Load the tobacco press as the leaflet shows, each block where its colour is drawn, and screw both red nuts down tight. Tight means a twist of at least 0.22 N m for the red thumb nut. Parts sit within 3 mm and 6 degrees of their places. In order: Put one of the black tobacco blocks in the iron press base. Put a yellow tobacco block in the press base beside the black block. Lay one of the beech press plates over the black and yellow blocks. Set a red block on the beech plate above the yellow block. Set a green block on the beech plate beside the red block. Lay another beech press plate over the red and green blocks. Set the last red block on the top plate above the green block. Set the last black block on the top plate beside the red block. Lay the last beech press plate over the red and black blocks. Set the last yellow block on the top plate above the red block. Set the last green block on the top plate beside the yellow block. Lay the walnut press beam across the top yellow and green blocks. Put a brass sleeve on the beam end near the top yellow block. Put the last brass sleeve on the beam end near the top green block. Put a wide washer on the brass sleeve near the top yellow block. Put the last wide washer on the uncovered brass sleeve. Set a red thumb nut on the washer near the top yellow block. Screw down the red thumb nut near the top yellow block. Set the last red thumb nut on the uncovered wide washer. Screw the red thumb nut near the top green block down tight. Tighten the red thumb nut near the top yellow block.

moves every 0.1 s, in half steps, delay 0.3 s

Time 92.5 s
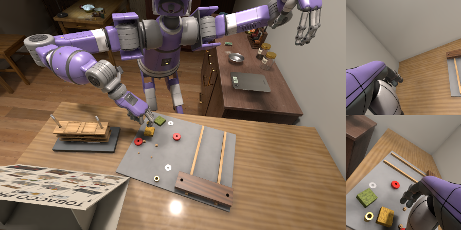C550 R477627354500600500594500466062t514508624i524585625m507586625r490540566e388580397 L599553390500600500471500596096t515512623i521394624m504394625r487393622e622558456

R510538502
R503520501
hold
R500500500
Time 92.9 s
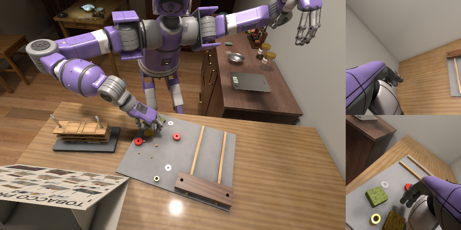C550 R483638355500600500599500484062t514508624i524585625m507586625r490540566e393581389 L599553390500600500471500596096t515512623i521394624m504394625r487393622e622558456

hold
Rt501503500i500497500m500497500
R499500498500498500500t501505500i500495500m500495500
R497504499m500495500
R497512499t500504500i500495500m500495500
R500520500t500504500i500495500m500495500
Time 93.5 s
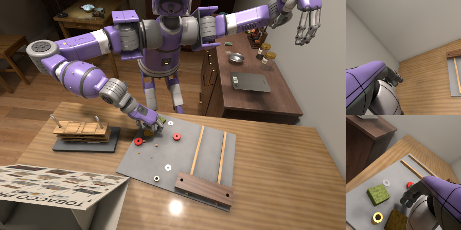C550 R484640355500600500599500484060t515509624i524584625m507584625r490540566e394582388 L599553390500600500471500596096t515512623i521394624m504394625r487393622e622558456

R500520500t500504500i500495500m500495500
R500516500t500504500i500495500m500495500
R500510500t500504500i500495500m500495500
Rt500504500i500495500m500495500
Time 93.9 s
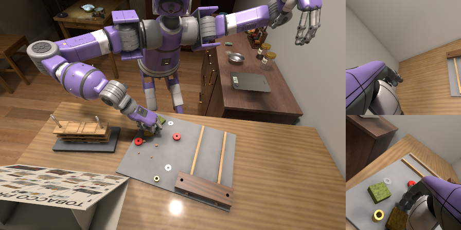C550 R483642355500600500599500485050t515514624i524578625m506579625r490540566e394583388 L599553390500600500471500596096t515512623i521394624m504394625r487393622e623558456

Rt500504500i500495500m500495500
Rt500501500i500495500m500495500
Rt500503499i500498499m500499499
R500498500t500510498i500496499m500497498r500500498
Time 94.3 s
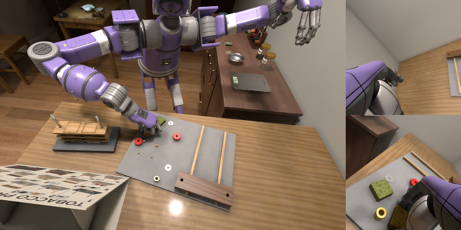C550 R483645355500600500599500485039t515518624i524572626m506573625r490540566e394583388 L599553390500600500471500596096t515512623i521394624m504394625r487393622e623558456

R500484500t501518496i499494498m500494497r500500497
R496466500499504498500t501519497i499492499m499492498
R482448499499514498500i499491498r500500497
R468434496500524500500r500500497
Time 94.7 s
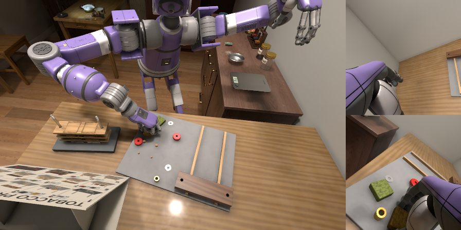C550 R483644355500600500599500485036t515519624i524570625m507571625r490540565e394583388 L599553390500600500471500596096t515512623i521394624m504394625r487393622e622558456

R458432493500530500500
R454436493500534500500r500500497
R451438492501536502500
R449438493501538502500
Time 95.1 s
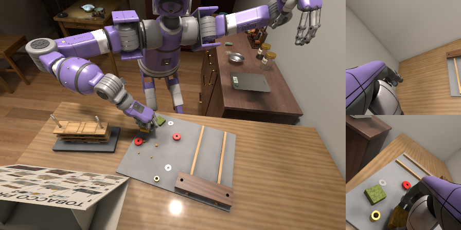C550 R480634354500600500597499475035t515520624i524570625m506571625r490540562e390581393 L599553390500600500471500596096t515512623i521394624m504394625r487393622e623558456

R450440495500538500500t502517496r500501497
R450442495500536500500
R449446491500536500500
R446452490500536500500r500501499
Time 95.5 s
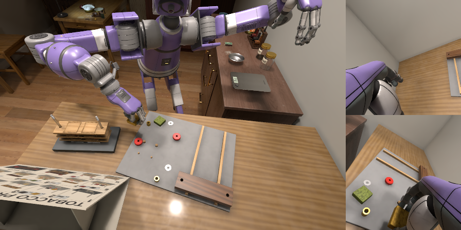C550 R468619353500600500585500447035t515520625i524570625m506571625r490541559e384581405 L599553390500600500471500596096t515512623i521394624m504394625r487393622e623558456

R440460492503538501500
R436466492501538502500
R433474489500538500500e493516529 Le501500502
R431482490500536500500
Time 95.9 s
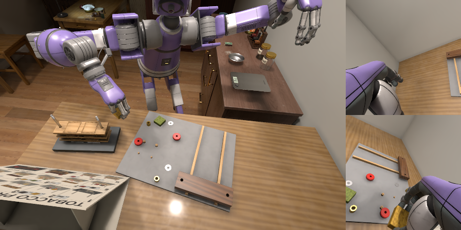C550 R458609351500600499570499429035t515520624i524570625m506571625r490542556e382581410 L599553390500600500471500596096t515512623i521394624m504394625r487393622e623558456

R428490489500536500500
R424496490501536502500
R423500491501536502500
R422500489501538502500
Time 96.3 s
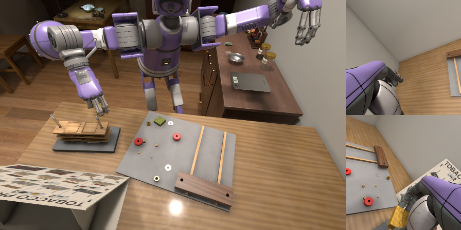C550 R444603349501600500548499412035t515520624i524570625m506571625r490542556e380584417 L599553390500600500471500596096t515512623i521394624m504394625r487393622e623558456

R421504487500538500500e496514528
R426514489500534500500e496516528
R438544491501528502500e497520534
R456574494501520502500
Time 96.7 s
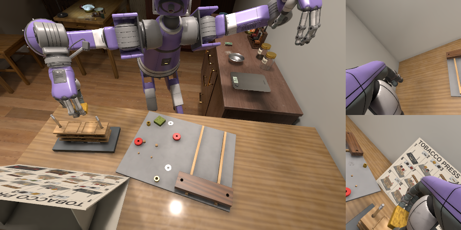C550 R425603347500600500518500402035t515520624i524570625m506571625r490542556e379587425 L599553390500600500471500596096t515512623i521394624m504394625r487393622e623558456

R477582497498512501500
R493574499
R500552500
R503532501
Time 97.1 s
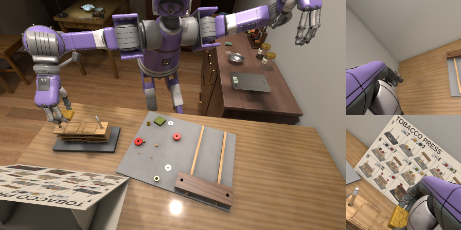C550 R413614345500600501499501400035t515520624i524570625m506571625r490542556e378590432 L598553390500600500471500596096t515512623i521394624m504394625r487393622e622558456

R501516502
hold
hold
hold
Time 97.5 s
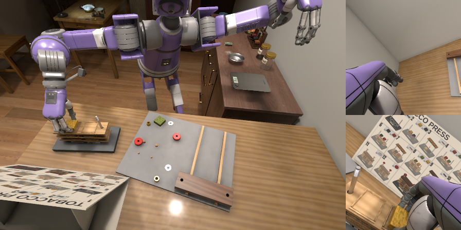C550 R413624345500600500498500400035t515520624i524570625m506571625r490542556e378590435 L599553390500600500471500596096t515512623i521394624m504394625r487393622e622558456

Rt500509499i499495499m500496499
R501498497t500501500i500499500m500499500
Rt500499500i500501500m500501500
R500498500t500499500i500502500m500502500
R500496500t500499500i500503500m500503500
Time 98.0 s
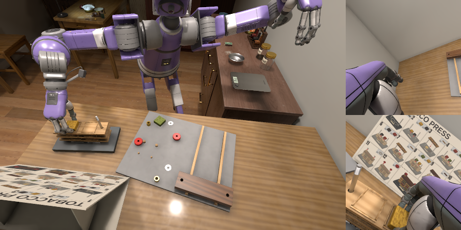C550 R413624345500600500499500400036t515519625i523570625m506571625r490542556e378590435 L599553390500600500471500596096t515512623i521394624m504394625r487393622e622558456

R500494500t500498500i500503500m500503500
R500484500t500493500i500509500m500508500r500499504
R500470500i500509500m500509500r500499505e502502488
R502444499r500499506e501500480
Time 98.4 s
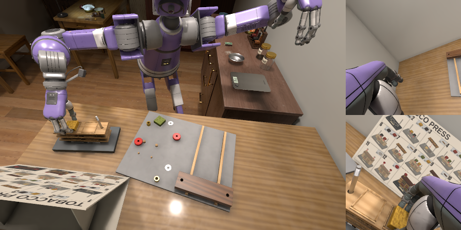C550 R413623345500600500499500400040t515518625i524573626m506573625r490542556e378590435 L599553390500600500471500596096t515512623i521394624m504394625r487393622e622558456

R508422499500502500500r500499506e501492467
R536424492500508500500e504478442
R565440484500512500500r500499503e507468423
R590464478503516501500
